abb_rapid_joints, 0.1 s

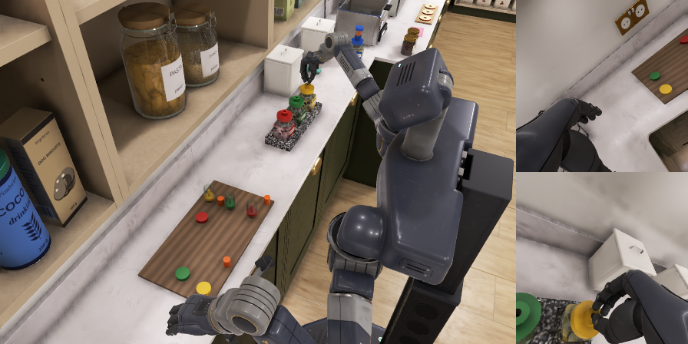R joints 67 77 -39 44 48 -74 -10, 514 -682 164, 0 0 -100, 88 -48 0, 2, tips 15 39 123, 23 56 125, 6 56 124, -10 40 65, -21 39 59. L joints 103 71 -39 110 88 -107 -2, 299 456 259, 0 0 -100, -100 0 0, 96, tips 15 12 123, 21 -106 124, 4 -106 125, -13 -107 122, -28 -104 102. Torso joints 625. Base. Camera 37 760 1047, 32 -66 -68, -90 -44 0
T_ROB_R: MoveAbsJ [66.8,76.6,-39.5,43.9,47.9,-74.2,-9.9], vmax, fine, tool0;
T_ROB_R: g_MoveTo 2.1;
T_ROB_R: Set_thumb [15.5,39.0,122.7];
T_ROB_R: Set_index [23.3,56.1,124.7];
T_ROB_R: Set_middle [5.8,56.1,124.1];
T_ROB_R: Set_ring [-9.7,40.0,65.3];
T_ROB_R: Set_little [-21.1,39.4,59.1];
T_ROB_L: MoveAbsJ [102.8,71.3,-38.7,110.1,88.0,-106.7,-2.5], vmax, fine, tool0;
T_ROB_L: g_MoveTo 96.0;
T_ROB_L: Set_thumb [15.1,12.0,123.1];
T_ROB_L: Set_index [21.1,-105.7,124.2];
T_ROB_L: Set_middle [4.0,-106.2,125.3];
T_ROB_L: Set_ring [-12.5,-106.9,121.5];
T_ROB_L: Set_little [-28.1,-104.4,102.2];
Set_torso [625.3];
Set_base [0.0,0.0,0.0];

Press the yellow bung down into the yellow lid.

T_ROB_R: MoveAbsJ [66.8,76.1,-39.5,44.1,47.7,-73.9,-9.9], vmax, fine, tool0;
T_ROB_R: g_MoveTo 0.0;
T_ROB_R: Set_thumb [16.5,52.0,117.7];
T_ROB_R: Set_index [22.3,49.1,121.7];
T_ROB_R: Set_middle [5.8,50.1,121.1];
T_ROB_R: Set_ring [-9.7,41.0,64.3];
T_ROB_R: Set_little [-21.1,39.4,58.0];
